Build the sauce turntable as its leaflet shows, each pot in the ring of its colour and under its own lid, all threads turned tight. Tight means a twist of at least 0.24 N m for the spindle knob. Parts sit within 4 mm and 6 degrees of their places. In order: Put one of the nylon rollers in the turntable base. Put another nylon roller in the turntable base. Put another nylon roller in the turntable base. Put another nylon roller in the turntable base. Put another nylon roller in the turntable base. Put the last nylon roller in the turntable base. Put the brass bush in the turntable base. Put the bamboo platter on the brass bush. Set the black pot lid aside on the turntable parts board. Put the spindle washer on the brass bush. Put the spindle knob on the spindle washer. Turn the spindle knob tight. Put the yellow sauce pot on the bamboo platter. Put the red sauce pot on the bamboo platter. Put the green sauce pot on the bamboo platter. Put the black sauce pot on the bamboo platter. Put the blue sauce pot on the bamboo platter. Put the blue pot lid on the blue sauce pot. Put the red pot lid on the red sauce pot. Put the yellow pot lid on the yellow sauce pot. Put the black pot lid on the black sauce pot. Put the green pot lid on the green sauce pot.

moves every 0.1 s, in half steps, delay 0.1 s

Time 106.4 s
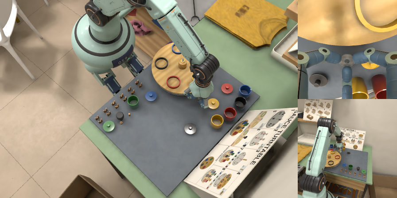C563 R538772390500600500598500482021t500480632i516509632m484508633e482660440

R465438587
R462458599502504501500
R462474601502506501500
R464484596502506501500
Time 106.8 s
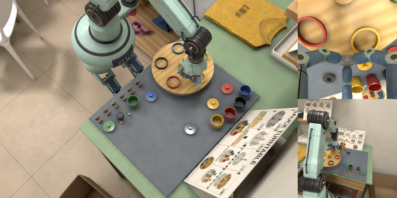C563 R530760410501600499598499478021t500480632i516509632m484508633e470648454

R468492582502504501500
R477498562
R487500540
R493502521
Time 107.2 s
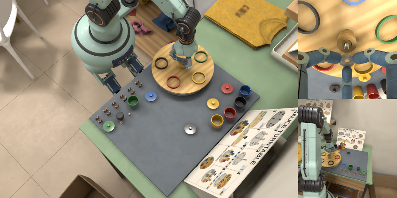C563 R524758426500600499597499475021t500480632i516509632m484508633e463644460

R496502509
R498500504
hold
hold
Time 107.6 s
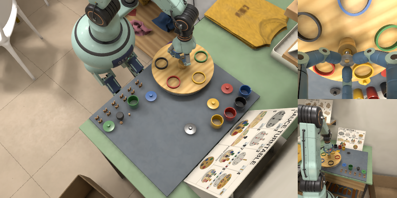C563 R524758428500600500597500475021t500480632i516509632m484508633e462644461

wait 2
R501502503
R500506504
R499510502
R500514500
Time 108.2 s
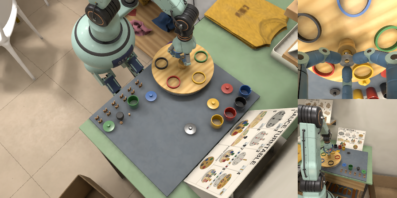C563 R524759428500600500597500475021t500480632i516509632m484508633e463644460

R500518500
R500518500
R500516500i497498498
R500512500
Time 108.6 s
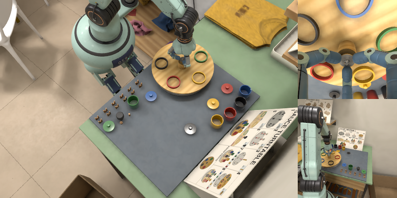C563 R524763428500600500597500475021t500480632i516509632m484508633e465645459

R500506500
hold
hold
Rt500501499i498499499m502499498
Rt500499500i499500500m501500500
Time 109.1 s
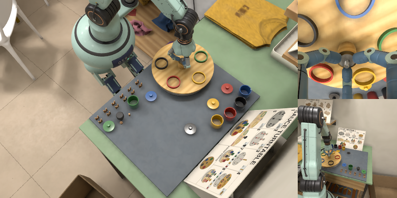C563 R524764428500600500597500475021t500480632i516509632m485508632e465645459

Rt500498500i502501500m498501500
Rt500495500i504502500m496502500
Rt500495500i506503500m493504500
hold
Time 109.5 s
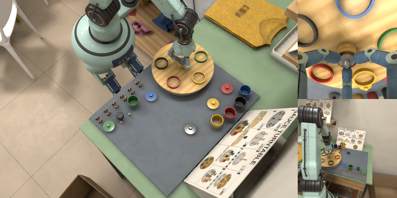C563 R524764428500600500597500475027t500477632i518510632m482510632e465645459

Ri503502500
Rm499501500
R500496500
R500486500
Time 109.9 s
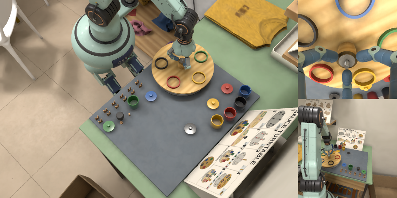C563 R524764428500600500597500475035t500475632i522512632m478512632e465645459

R500476500
R500468500
R500472500
hold
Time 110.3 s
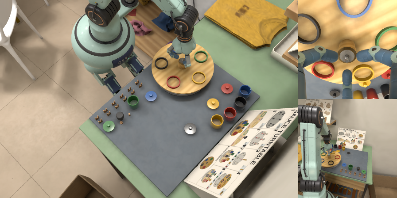C563 R524758428500600500597500475035t500474632i522512632m478512632e462644461

hold
hold
R500500500t500498503i502501503m498501503
Rt500486511i512507511m488507511
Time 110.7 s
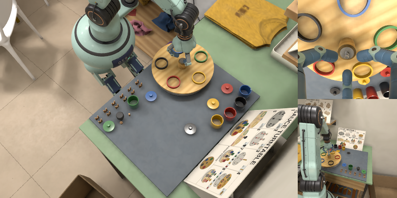C563 R524757428500600500597500475036t500474633i523513633m477513633e462644461

Rt500467516i530518516m470517516
Rt500456512i539523512m460523512
Rt500461504i536521504m464521504
Rt500475498i522513498m478513498
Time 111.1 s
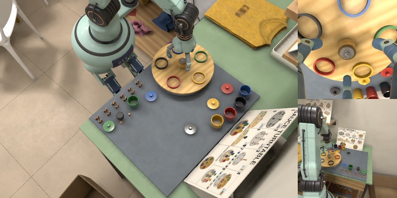C563 R524757428500600500597500475124t500430649i561535649m439535649e462644461

Rt500488497
hold
hold
R487484490500498500500t500512501i490494500m510495500
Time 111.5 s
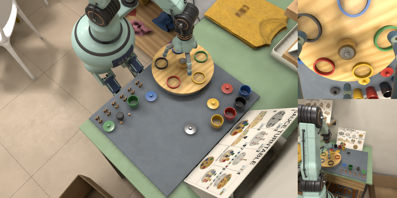C563 R524757428500600500597500475142t500419646i570541647m430540647e462644461

R469470475500494500500t500515501
R443474455500486500500t500512500i491495499m509495499
R423486437500478500500t500507499i491495499m508495499
R412494428500474500500i490495500m509494500
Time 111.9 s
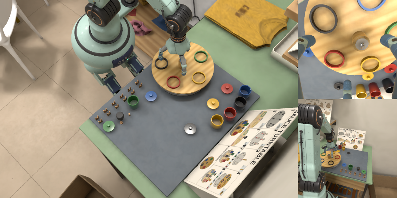C563 R512753419501600500599499485118t500434647i558534647m442534647e455642463

R407500428499474502500t500504500i489494500m510494500
R408500426499474502500t500505500i489494500m510494500
R406500425499472502500t500508500i490494500m510494500
R406504425499472502500t500508500i490494500m510494500
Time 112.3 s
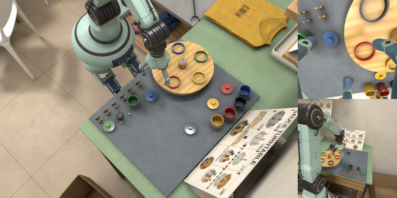C563 R492752403501600501600499506094t500440647i545526647m454527647e453641463

R406506425497474503500t500508500i490494500m510494500
R408510426497474503500t500508500i490494500m510494500
R406514425499474502500t500509500i490494500m511494500
R406524425499474502500t500510500i491494500m510494500
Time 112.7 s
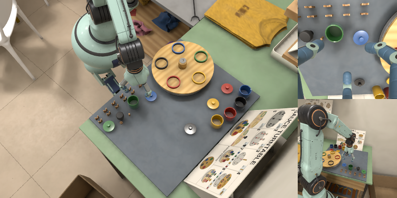C563 R472754387501600501597499526070t500450647i534520647m465520647e454643456

R413534430499474502500t500512500i496497500m505497500
R426550441498474504500t500512500i496498500m504498500
R443560455497478503500t500512500
R465558471497488501500t500502500i494497499m506497499
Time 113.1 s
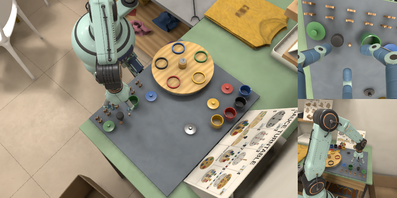C563 R456764374501600500590499543051t500465647i528516647m472516647e453648442

R483548488499496502500t500504500i499500500m501499500
R495528498t500503499i496498499m504498499
R498510499t500503500i502501500m499501500
hold
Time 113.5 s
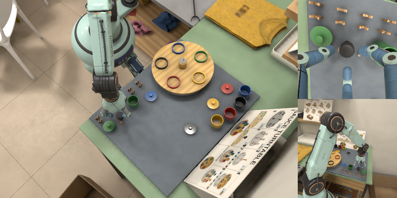C563 R453771372500600500589500545043t500469646i525515646m475514646e453650437

hold
hold
R503514499500514500500m499500500
R503528497500528500500
R501532498500520500500
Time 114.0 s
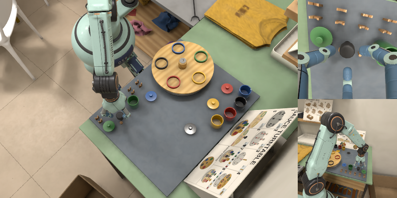C563 R454773372500600500593500538046t500469647i527516646m473515646e453652435

R500530500
R500524500
R500516500
R500508500
